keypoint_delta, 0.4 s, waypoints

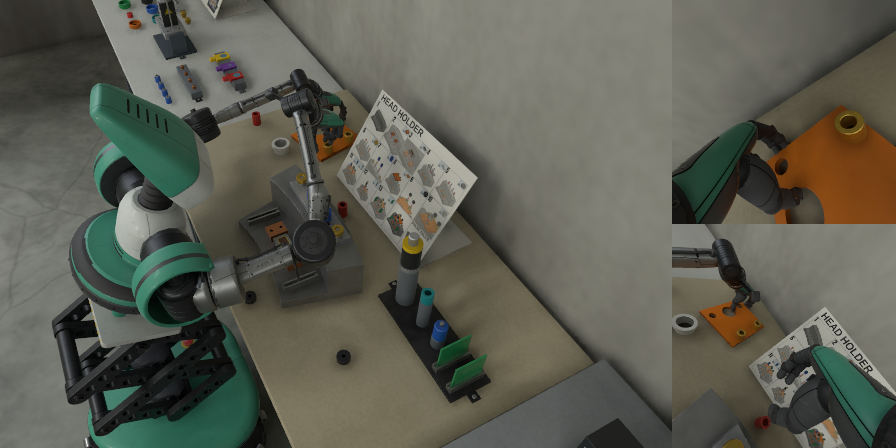R -42 946 1150, -1 100 0, 60 1 80, 36, tips 15 21 124, 24 72 125, 6 72 125, -10 40 66, -22 39 60. L -22 1153 1511, 0 100 0, -80 0 -60, 54, tips 16 -12 124, 24 -82 125, 7 -82 125, -10 -43 56, -22 -41 51. Base. Camera 1168, 0 74 67, 100 1 0

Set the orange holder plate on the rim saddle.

R499500499502501503502500503t499500500m500501500r500500499l501500499 L505500495506499523497499479t494469493i500516498m500515496r499500500l501501501 B501500500
